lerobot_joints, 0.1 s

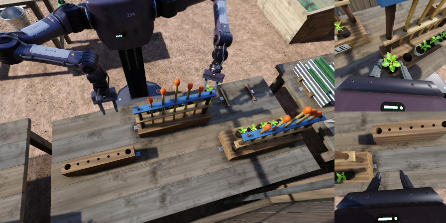R joints 107 50 -111 130 -73 -16 -12, 429 -169 933, 34 0 -94, 0 -100 0, 53. L joints 91 107 -113 120 -32 6 -115, 426 371 893, 56 -37 -74, -56 -83 -1, 43. Torso joints 711. Base. Camera 944 -15 1780, -46 13 -88, 26 97 1
{"right_j1.pos": 107.0, "right_j2.pos": 49.7, "right_j3.pos": -110.6, "right_j4.pos": 129.9, "right_j5.pos": -73.3, "right_j6.pos": -16.2, "right_j7.pos": -11.9, "right_grip.pos": 48, "left_j1.pos": 90.8, "left_j2.pos": 107.3, "left_j3.pos": -112.9, "left_j4.pos": 120.3, "left_j5.pos": -32.0, "left_j6.pos": 6.0, "left_j7.pos": -114.7, "left_grip.pos": 39, "t1.pos": 710.8, "forward.pos": 0.0, "left.pos": 0.0, "turn_left.pos": 0.0}

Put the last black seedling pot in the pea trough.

{"right_j1.pos": 107.2, "right_j2.pos": 49.7, "right_j3.pos": -110.5, "right_j4.pos": 129.9, "right_j5.pos": -73.4, "right_j6.pos": -16.0, "right_j7.pos": -11.9, "right_grip.pos": 48, "left_j1.pos": 92.5, "left_j2.pos": 104.0, "left_j3.pos": -114.0, "left_j4.pos": 124.8, "left_j5.pos": -33.3, "left_j6.pos": 4.4, "left_j7.pos": -114.4, "left_grip.pos": 38, "t1.pos": 709.7, "forward.pos": -0.1, "left.pos": 0.0, "turn_left.pos": 0.0}
